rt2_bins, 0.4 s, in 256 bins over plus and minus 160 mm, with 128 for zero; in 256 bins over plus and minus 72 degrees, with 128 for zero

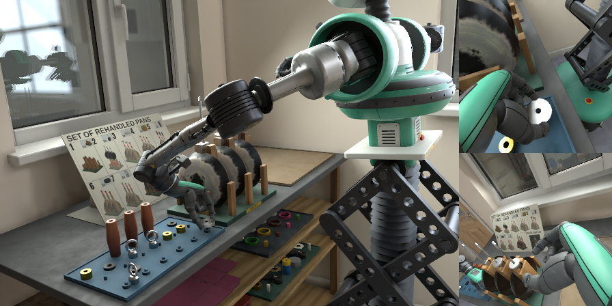R 390 -182 383, 1 88 -47, 100 -2 0, 21, tips 14 22 125, 15 72 126, 6 43 74, -10 40 66, -22 39 59. L 382 325 41, -41 -3 -91, -7 100 0, 24, tips 15 -19 124, 16 -72 125, 7 -43 65, -10 -41 57, -21 -40 52. Base. Camera -275 1145 490, 55 -80 -25, -83 -56 -6

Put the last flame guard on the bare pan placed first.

0 128 128 128 128 128 128 199 128 128 128 128 128 128 128 128 128 128 128 128 128 128 128 131 124 199 128 128 128 232 128 128 128 128 128 128 128 127 127 127 127 128 128 128 127 128 128 128
